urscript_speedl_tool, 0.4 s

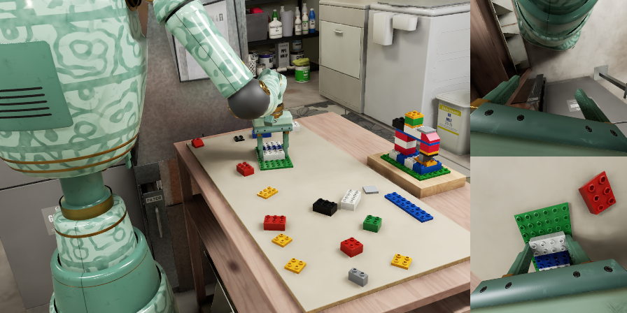R 74 534 1191, 0 100 0, -100 0 -7, 62. L -422 532 1181, 0 100 0, -100 0 7, 110. Base. Camera 1321, -3 41 91, 100 8 0

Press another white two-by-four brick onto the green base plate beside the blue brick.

speedl(in_tool([0.001, 0.000, -0.016, -0.01, -0.01, 0.00]), a=5) # right
rq_move(76) # right
speedl(in_tool([0.000, 0.000, 0.000, 0.00, 0.00, 0.00]), a=5) # left
rq_move(0) # left
set_base([0.000, 0.000, 0.000])
